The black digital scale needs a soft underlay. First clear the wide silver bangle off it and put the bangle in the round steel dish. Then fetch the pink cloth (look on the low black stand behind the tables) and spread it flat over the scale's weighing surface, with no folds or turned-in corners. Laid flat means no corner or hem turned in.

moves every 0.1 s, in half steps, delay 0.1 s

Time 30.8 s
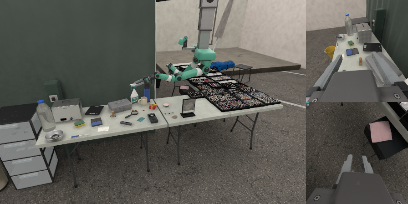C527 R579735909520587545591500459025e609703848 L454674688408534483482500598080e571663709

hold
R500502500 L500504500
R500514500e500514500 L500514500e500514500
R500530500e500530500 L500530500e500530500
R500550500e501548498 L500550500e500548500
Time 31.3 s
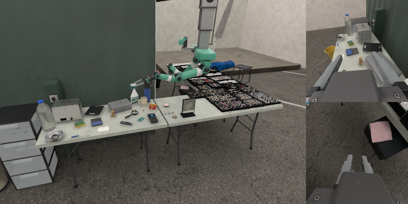C527 R578736909520587545591500458025e609704848 L454675688408534483482500598080e571663709

R500564500e503558499 L500564500e500558500
R500568500e503560499 L500566500e500562500
R500566500e501560498 L500564500e500562500
R500560500e500558500 L500560500e500560500
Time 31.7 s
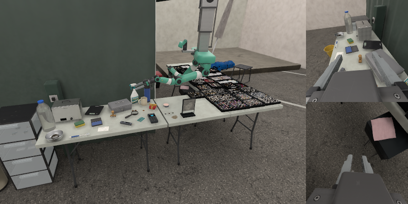C527 R579746909521587545591500458025e610712848 L454685688408534483482500598080e571672709

R500558500e500558500 L500560500e500558500
R500556500e500556500 L500556500e500556500
R500552500e500556500 L500554500e500554500
R500542500e496552502 L500542500e498550499
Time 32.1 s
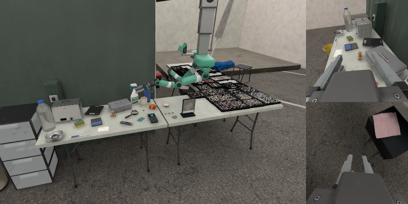C527 R579755909521587545591500458025e610721848 L454695688408534483482500598080e571681709

R500526500e496538502 L500526500e498536499
hold
hold
hold
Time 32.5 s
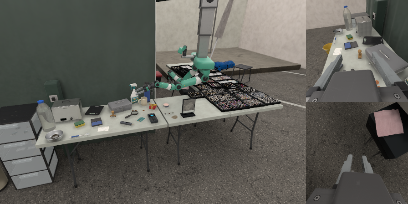C527 R579759909520587545591500458025e609728849 L454699688407534483482500598080e571688709

hold
R508504503500504500500
R516506505499510502500 L500502500
R533510511499522502500
R547512515498532503500
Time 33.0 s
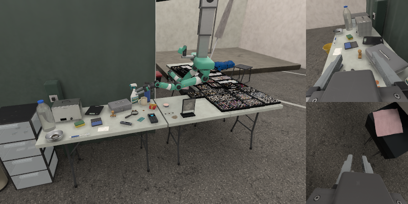C527 R579760909521587545590500457025e610728849 L454699688408534483482500598080e571688709

R561516519498542503500
R569518522498548503500
R575520524498550503500
R574520525497550505500
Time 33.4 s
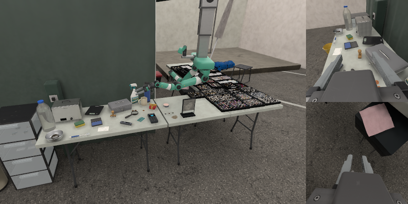C527 R589762912529588537578501437025e612728852 L454699688408534483482500598080e571688709

R574520525497550505500
R574522525499552506500
R572522524500552504500
R572522524500552504500
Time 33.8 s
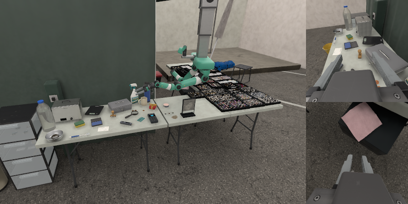C527 R600765916535589528560502420025e615727856 L454699688408534484483500598080e571688709

R572520524498550503500
R573518522497550505500
R573518520497550505500
R573516520497550505500
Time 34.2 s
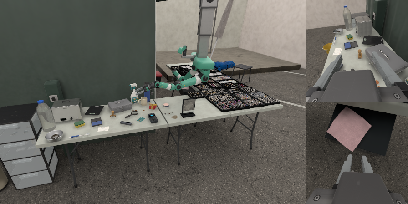C527 R613769920539591515532502405025e619726862 L454699688408534484483500598080e571688709

R572518521497552505500
R571518523497550505500
R566518523498548503500
R561516519498544503500
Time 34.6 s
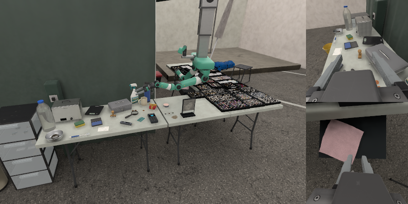C527 R623771923539592504507501400025e623723868 L454699688408534484483500598080e571688709

R547514515501536503500
R533510511501526503500
R519506507
hold
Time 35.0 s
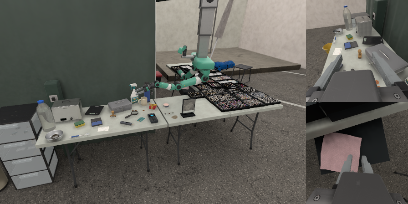C527 R632774926537593494484500401025e627719874 L454699688408534484482500598080e571688709

R502500501500502500500
R500500500
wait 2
R500510500
R499522497
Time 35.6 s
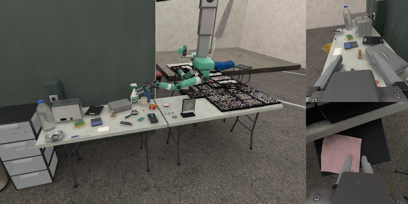C527 R632774926537593494483500401025e628719875 L454699688408534483482500598080e571688709

R498544496
R499558494
R499558494
R499548497
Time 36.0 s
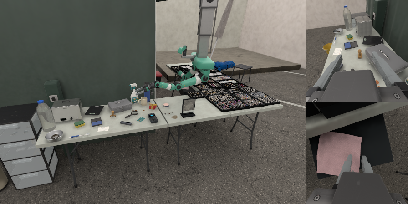C527 R632779926537593493483500401025e628719874 L454699688408534483482500598080e571688709

R498536499
R500528500
R500524500
R500520500
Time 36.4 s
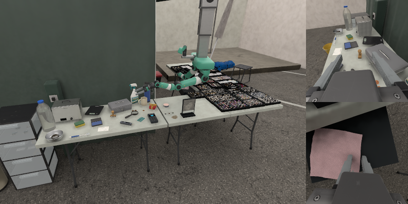C527 R632787926537593493483500401025e628719874 L454699688408534483482500598080e571688709

R500514500
hold
hold
hold
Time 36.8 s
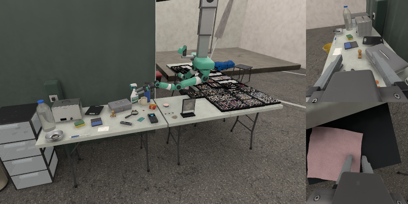C527 R632789925537593494483500401025e628719875 L454699688408534483482500598080e571688709

R500502500
R499504502
hold
hold
hold
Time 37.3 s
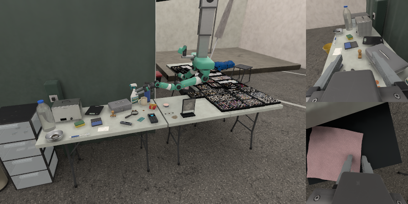C527 R632789926537593494483500401025e628718875 L454699689408534483482500598080e571688709

hold
hold
R501500498500500500475
hold
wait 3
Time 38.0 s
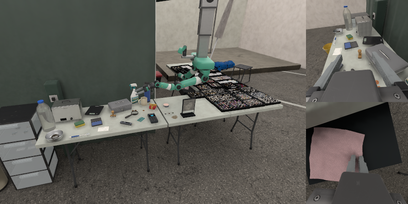C527 R632789926537593494483500401002e628719875 L454699688408534483482500598080e571688709

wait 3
R499490502
R501476503
R501458510
R504444517
